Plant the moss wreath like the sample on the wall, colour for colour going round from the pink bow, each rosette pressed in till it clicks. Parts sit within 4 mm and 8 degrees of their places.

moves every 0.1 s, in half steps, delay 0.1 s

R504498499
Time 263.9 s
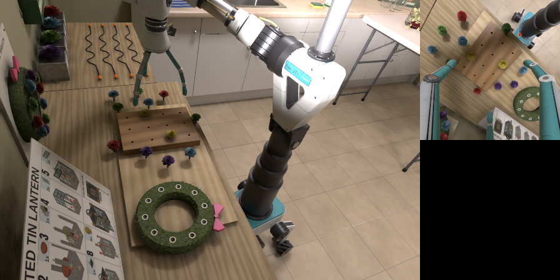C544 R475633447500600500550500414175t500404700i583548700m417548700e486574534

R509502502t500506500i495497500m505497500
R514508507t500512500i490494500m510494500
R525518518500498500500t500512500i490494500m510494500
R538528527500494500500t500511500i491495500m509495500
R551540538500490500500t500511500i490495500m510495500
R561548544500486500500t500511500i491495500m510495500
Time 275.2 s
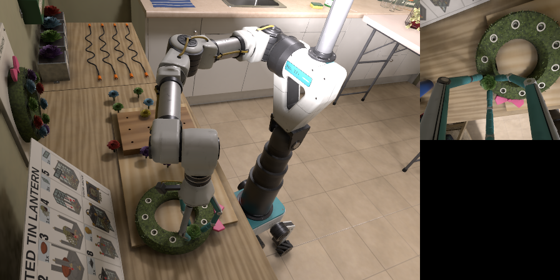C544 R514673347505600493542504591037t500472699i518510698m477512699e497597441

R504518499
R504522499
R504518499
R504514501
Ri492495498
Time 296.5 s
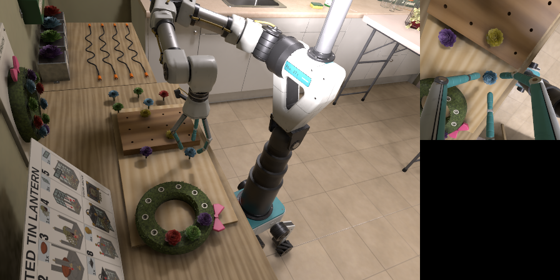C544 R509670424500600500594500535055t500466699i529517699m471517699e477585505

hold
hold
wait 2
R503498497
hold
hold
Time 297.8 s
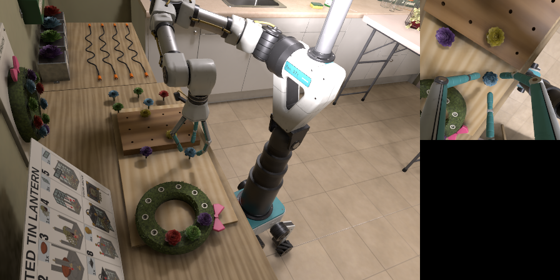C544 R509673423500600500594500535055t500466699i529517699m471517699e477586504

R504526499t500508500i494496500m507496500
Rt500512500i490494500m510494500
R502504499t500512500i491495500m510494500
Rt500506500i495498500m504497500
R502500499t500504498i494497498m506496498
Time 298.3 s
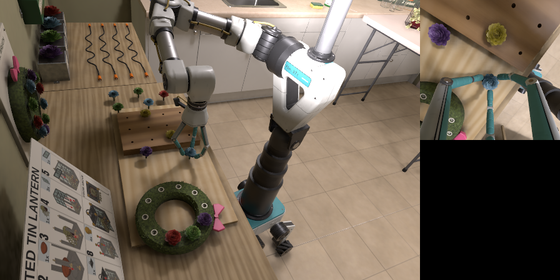C544 R509678423500600500594500535039t500475700i523513700m477513700e476589504

Rt500508497i488492496m513492495
Rt500512496i483489494m519489493
Rm518491494
Rm516491495
hold
R503492497m515492495
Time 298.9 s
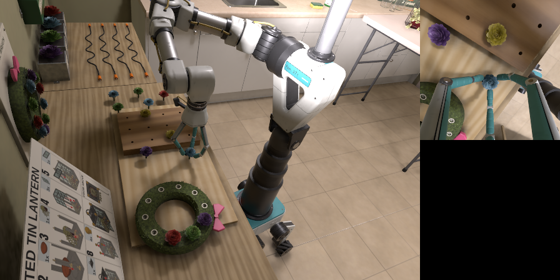C544 R509678423500600500594500535035t500476699i522513699m480512699e476589504

R503480495
R498464478500504500500
R489448451500510500500
R481444420500516500500
R475452397500518500500
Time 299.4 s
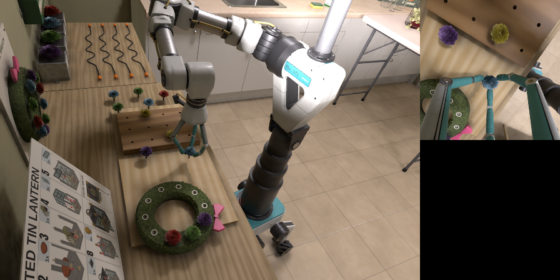C544 R508672419500600500595500532034t500477699i521513699m480511698e477587501

R473466381500520500500
R471476375500522500500i485489495m514494496
R470484371498522501500e518496396
R470490371498522501500
R468494372499522502500
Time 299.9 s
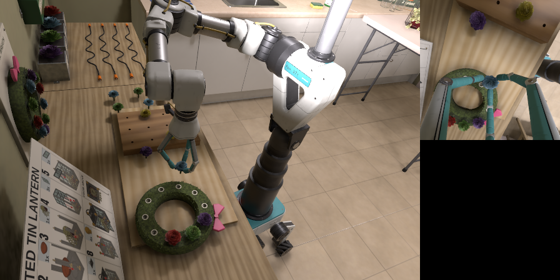C544 R501666394501600501599499517034t500477699i521512699m481511698e480585481

R468498372499524502500
R468498372499524502500
R469500374499522502500
R472500377499520502500
R472502387499520502500
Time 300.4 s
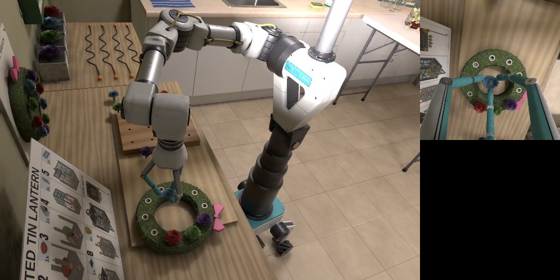C544 R494666367501600501600499500033t500477699i521512699m481512698e488587457

R476502401499518502500
R480504418499514502500i486489494m512492496
R486504440497510503500
R492504461
R496504478
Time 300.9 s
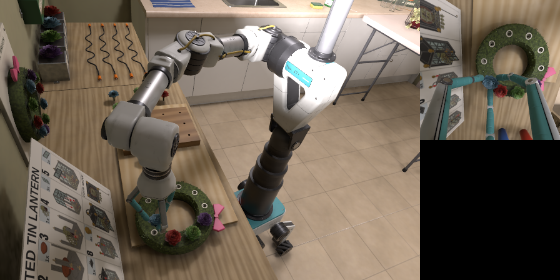C544 R489667348500600501599500489033t500477699i521511698m481512698e501592437

hold
hold
hold
hold
hold
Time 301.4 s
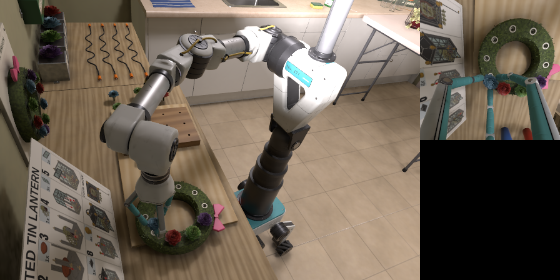C544 R488668346500600500599500489033t500477699i521510698m481512698e503593435

hold
Rt500512497i486492496m512491496
hold
Rt500510497i489494497m509492497
R502498501t500507498i492495498m507494498
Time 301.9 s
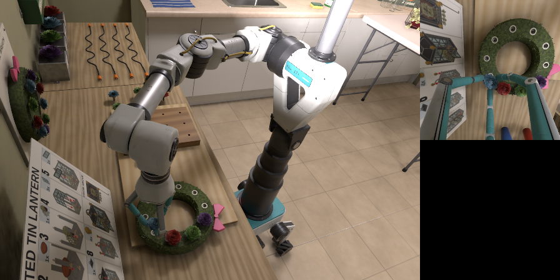C544 R488667346499600500599500489033t500477699i520510698m481511698e503593435

hold
hold
hold
R504504501
R505510503
R505518503
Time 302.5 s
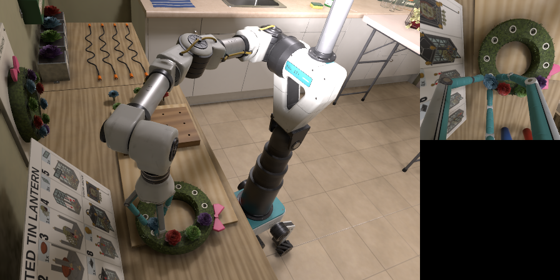C544 R488668346500600500599500489034t500477699i521511698m480511699e503593435

R502522501
R502526501
R502528501
R504528501
R504526501
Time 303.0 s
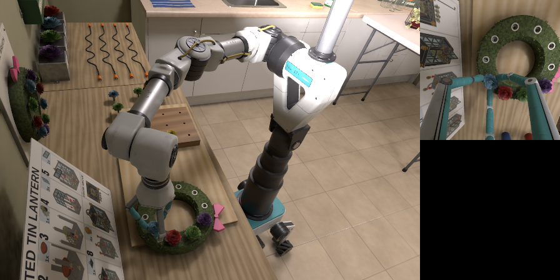C544 R488673346500600500599500489034t500476699i521511698m479511699e502596435

R502520501
R504516501t500509498i491495497m512495497
R502516501502500499500t500511498i489494497m514494496
Rt500512497i487493496m516493495
Rt500513497i486492496m517493495
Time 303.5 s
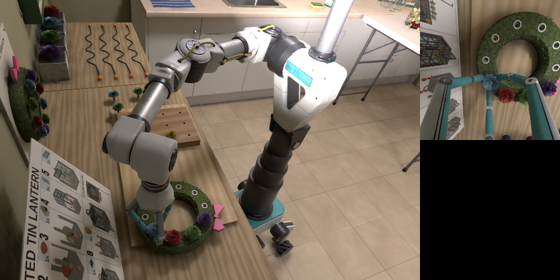C544 R488676346500600499599500489036t500476699i521511698m478511699e502598435

hold
Rt500512497i485492496
hold
R504508501t500506499i492496498m509497498
R504500501t500500501i499500500m501500500
R504490501t500499500i501500500m499500500
R504476501t500498500m499501500
R500454515500496500500t500498499i501501500m499501500
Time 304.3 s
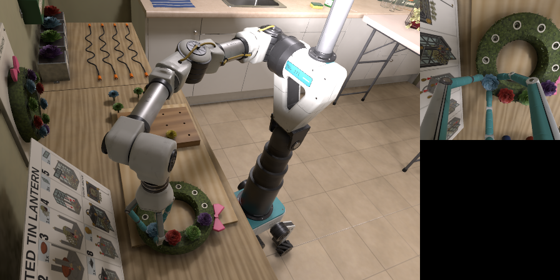C544 R488676346500600500599500489040t500474699i524512699m476511699e502598435

R491434536500488500500t500498500i501501500m499501500
R476434566500480500500t500494500i505504500m495504500
R462456597500474500500t500494501i505504501
R455478618500470500500m497504501
R451492627499468498500t500498500m499502500
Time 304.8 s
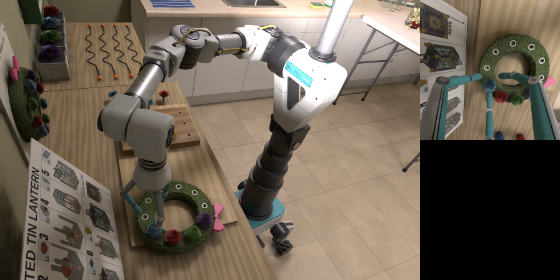C544 R485665355499600500600501498051t500468699i528515699m471515699e495590445

R449496629499468498500t500499500
R451498629502468499500t500499500
R451498629502470499500
R451498627502470499500e465496617
R451498627502470499500e472498619
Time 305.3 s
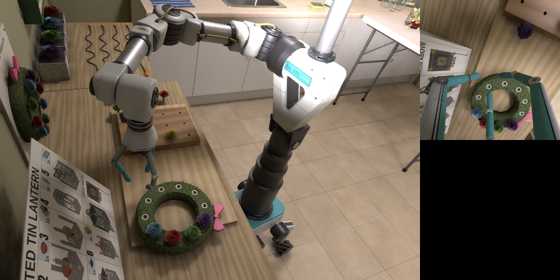C544 R474665382500600499598501522055t500466699i529517699m470517699e481588472

R451498627502468499500e479498615
R451498627502468499500
R451498627502468499500
R451500627502470499500
R449498627502470499500
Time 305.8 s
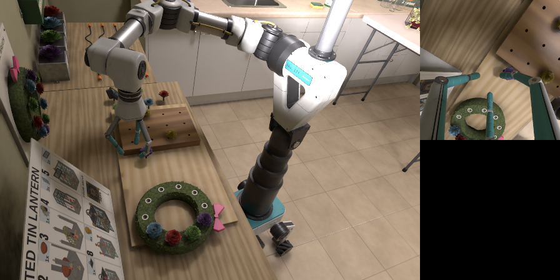C544 R462664410500600500590500543055t500466699i529517699m470517699e477588498

R451496627500470500500
R451496627500468500500
R451498627500468500500
R451498627502468499500
R451500627502470499500
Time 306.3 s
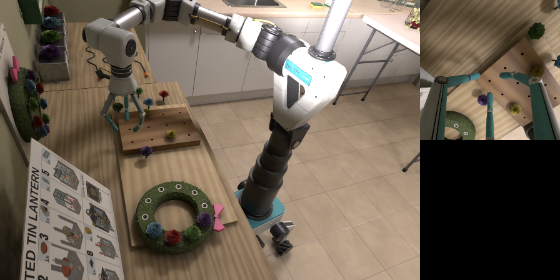C544 R451664437500600499578501563055t500466699i529517699m470517699e478590522

R451502627502470499500e528510592
R452506622501470502500
R454510616501472502500
R460512600501474502500
R470516580502478499500
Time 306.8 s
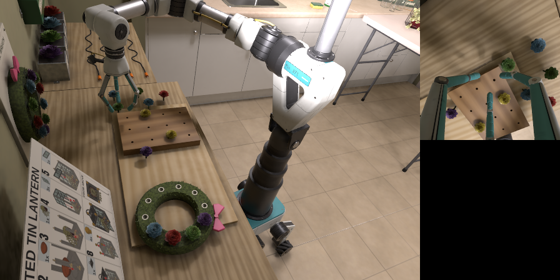C544 R440666463500600499562500578055t500466699i529517699m470517699e484593541

R480520557502484499500
R488520534
R494516518
hold
hold
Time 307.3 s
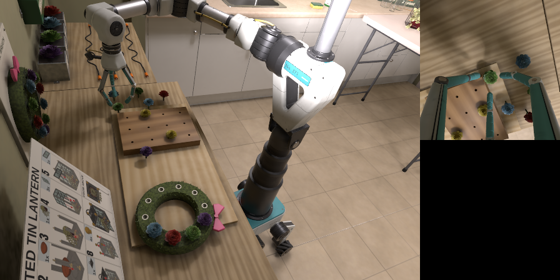C544 R435670476500600500553500585055t500466699i529517699m470517699e487596548

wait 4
R503496497
hold
R503496497
hold
hold
R503512497
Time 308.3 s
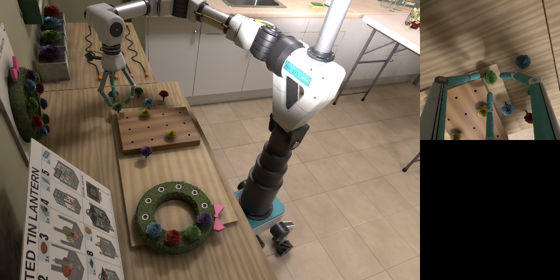C544 R435671476500600500554500584055t500466699i529517699m470517699e487596548

R503526497
R504538499
R504536499t500503500i497499500m502499500
R504524499t500508500i493496500m507496500
R502512499t500512500i490494500m510494500
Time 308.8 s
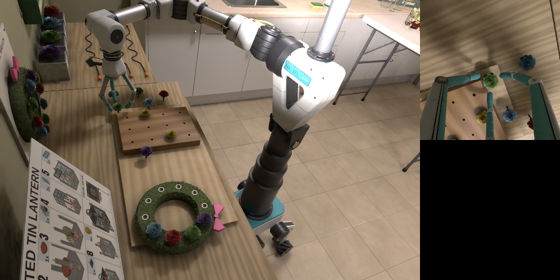C544 R435677475500600500554500584052t500468699i528516699m471516699e487598548

Rt500512500i490494500m510495500
Rt500506500i496498500m505497500
Rt500504498i493496497m506496498
Rt500508497i486492495m513492496
Rt500513495i482489493m518489493
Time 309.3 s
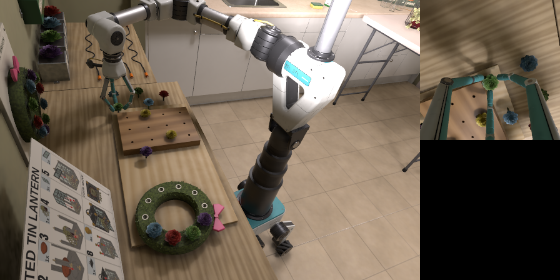C544 R435678475500600500554500584038t500476699i522513700m477513700e487599548

Ri483490494m518491494
hold
R504498499
Rt500511497
R504496499
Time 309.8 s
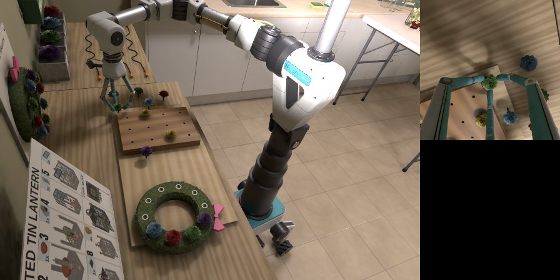C544 R435678476500600500554500584034t500478698i521512699m479513699e487599548

R503484497
R506468492
R513446472500498500500e494478485
R523432446500494500500
R535436414500492500500
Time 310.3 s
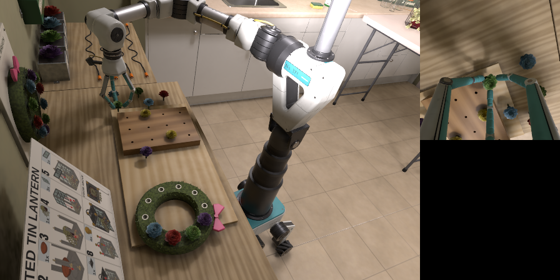C544 R436673473500600500553500585033t500478698i520511699m479512699e487597547

R544454393500490500500
R549472380500490500500
R552486375500490500500
R552494375500490500500e473486412
R553496372500488500500
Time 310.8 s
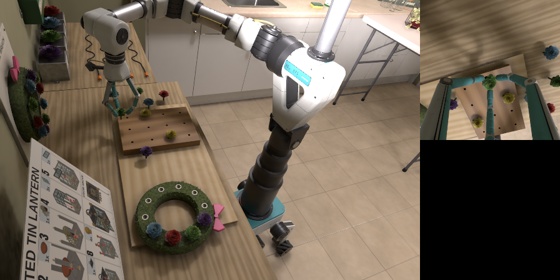C544 R445665450500600500547500588033t500478698i520511699m480512699e481592533

R551496373498488501500t500509498i484493495m516491495
R553498372498490501500
R552498375498490501500
R552498375500490500500
R552498375500490500500
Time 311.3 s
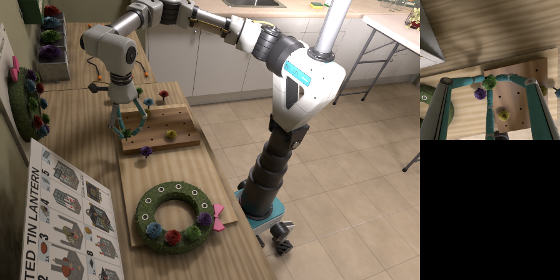C544 R455665423500600500540500592033t500478698i520512699m479511699e477590512

R554498374498490501500
R553498372498488501500e509494384
R551496373498488501500e514498382
R551496373499488502500e521500383
R552498375499490502500e527506381
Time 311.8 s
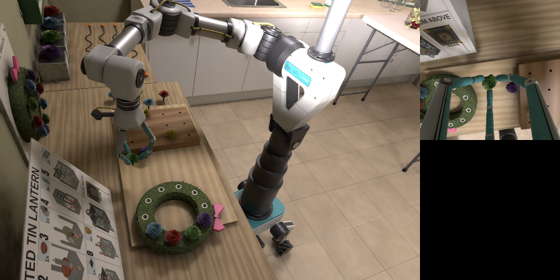C544 R465665396501600500532500595033t500478698i519512699m479511699e477589487

R552500375498490501500
R552500377498490501500
R550502383498490501500
R546502393499490502500i484491495m517493495
R538502409
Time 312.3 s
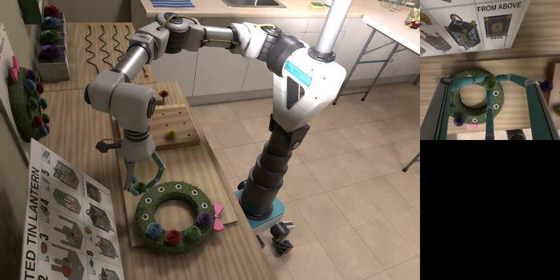C544 R475666370500600500525500597033t500478698i519512699m479511699e485591461

R531504428500494500500
R522504451
R515504469
R509502485
R505500495499500502500
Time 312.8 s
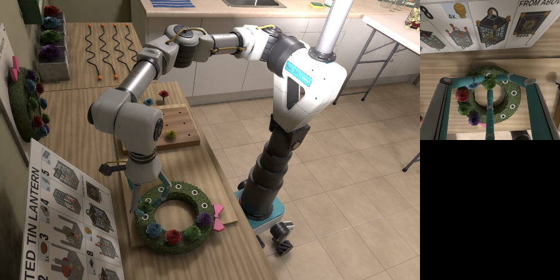C544 R480667358501600500522499598033t500478698i520511699m480512699e493593447

hold
R504498499
hold
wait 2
Ri483493495m517491494
R502498501
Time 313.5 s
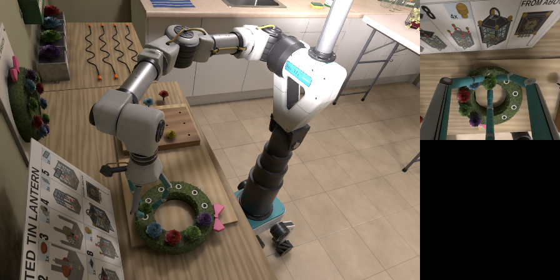C544 R481667357500600500522500598033t500478698i520511699m480512699e493593446

hold
hold
hold
hold
R504504499
R504512499
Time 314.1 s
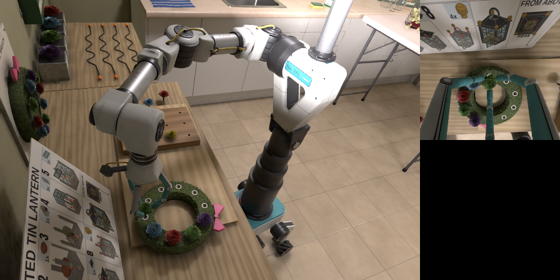C544 R481667358500600500522500598033t500478698i520512699m480511698e493593446

R504520501
R502524501
R502526501m517493494
R502528499
R504528499
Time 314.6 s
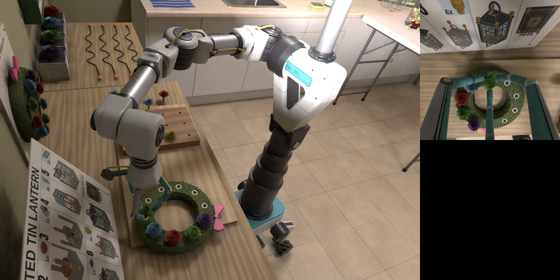C544 R481671358500600500522500598033t500478698i520512699m480511698e493595446

R504524499
R502520499
R502516501
hold
hold
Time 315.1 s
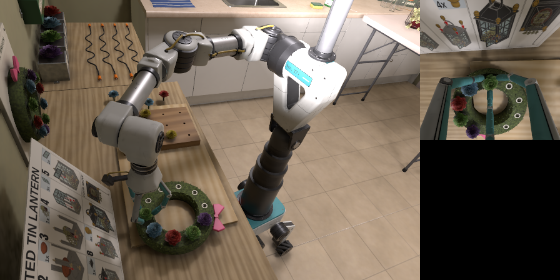C544 R481676357500600500522501598034t500477698i521512699m479512698e493598446

hold
R504504499t500505499i491495498m509496498
R504496501t500501500i500500501m501500500
R504482501t500499500i501501500m499500500
R503470503502502499500t500499500i501501500m499500500
R501456512500512500500t500499500i501501499m499501500
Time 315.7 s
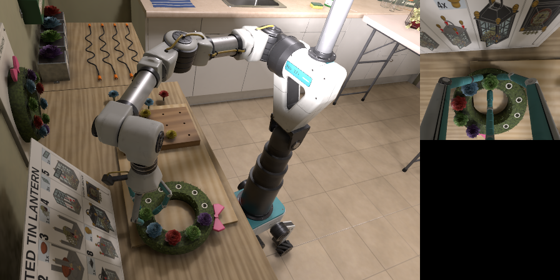C544 R481675358500600500522500598040t500474699i523513700m477513698e493597446

R499450527500524500500t500499500i502501500m498501500
R497458542500536500500t500493500i506504500m494503500
R494472555500542500500i506503500m495503501
R494484562500546500500t500494501m496503501
R493492566500546500500
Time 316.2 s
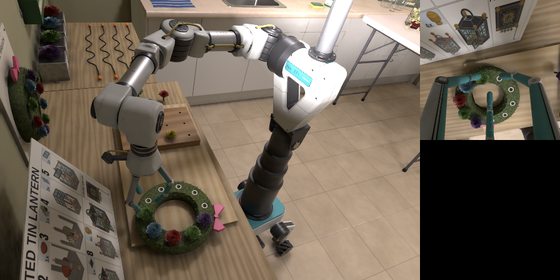C544 R479667365500600500542500591053t500467699i528517699m472516699e489592453

R493496568502548499500
R493498566502546499500
R495498566502546499500
R495498566500546500500
R495498566500548500500e480490565
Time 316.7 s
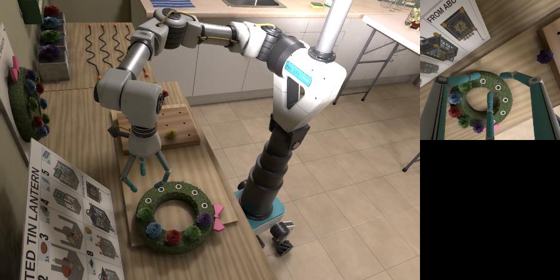C544 R477666379500600500570500572055t500466700i529517699m471517699e483590467

R493498566500548500500e482490565
R493500566501546498500e485492560
R493500566501546498500
R493498566502546499500
R495500567500546500500
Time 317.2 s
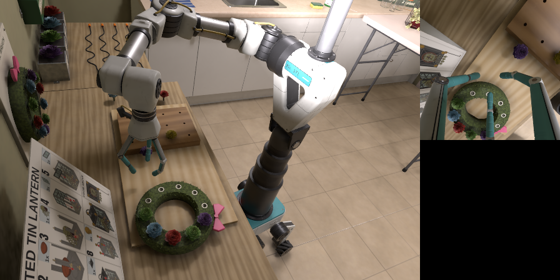C544 R475666393500600500590500544055t500466700i529517699m471517699e479587481

R495500566500546500500
R493502566500546500500
R493502566502546499500
R492502564502546499500
R494504562502544499500
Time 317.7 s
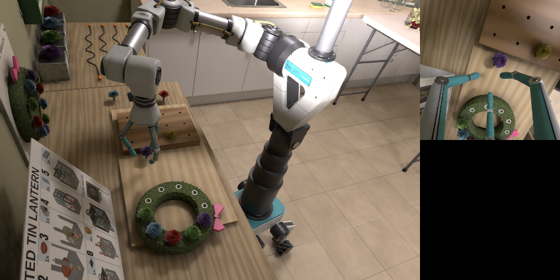C544 R473667407500600500599500511055t500466700i529517699m471517699e477586495

R494506555500540500500
R496508547500534500500
R498508538500526500500
R499508527502516499500
R501510518
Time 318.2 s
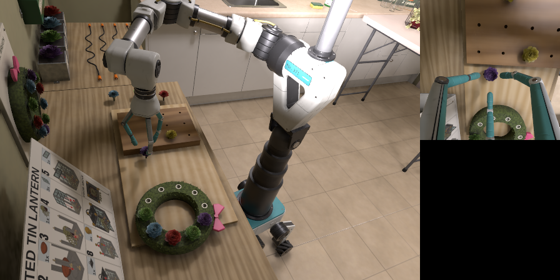C544 R472669418500600500599500485055t500466700i529517699m471517699e477587506

hold
R503504503
hold
hold
hold
R502512499
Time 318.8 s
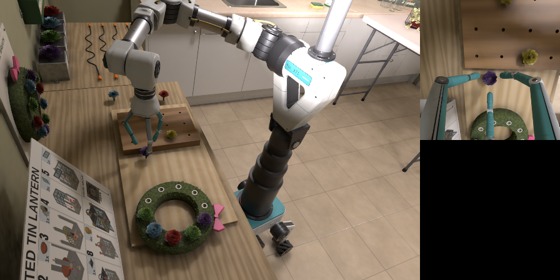C544 R471670420500600500599500483055t500466700i529517699m471517699e477588508

R502528499
R502538499
R502536499t500503500i498499500m502499500
R504524499t500509500i493496500m507496500
R504514499t500513500i490494500m510494500
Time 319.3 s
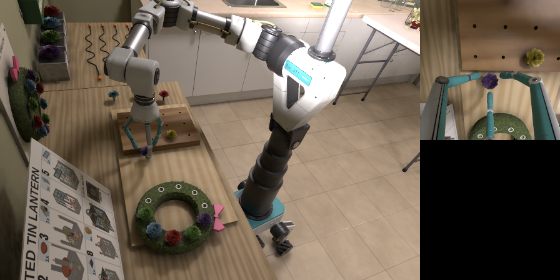C544 R471677420500600500599500483053t500467700i529516699m472516699e476590508

Rt500513500i490494500m510494500e501496502
Rt500501500i499499500m501499500
Rt500505497i493496497m507495497
Rt500510496i486492495m514491495
Rt500515495i482490494m518490494
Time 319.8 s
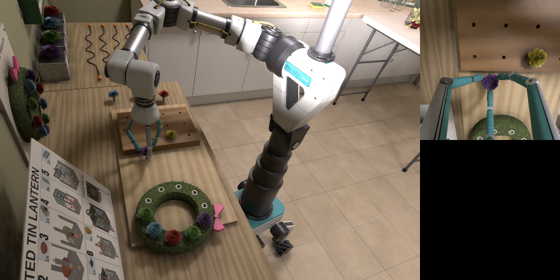C544 R471678420500600500599500483039t500475699i523513699m477513699e476590507

Rt500514496
Ri484490495
Rt500512497i484489495
R501490498
R503476495
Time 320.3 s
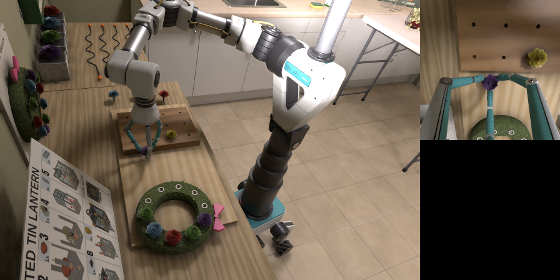C544 R471678420500600500599500483036t500477698i521513699m478513699e476590507

R506458484498494501500t500509498i487492496m514493496
R510446466498480501500t500507499i490494497m511494497
R513444447500466500500
R516452427500456500500
R519464416500452500500i489494497m511494497
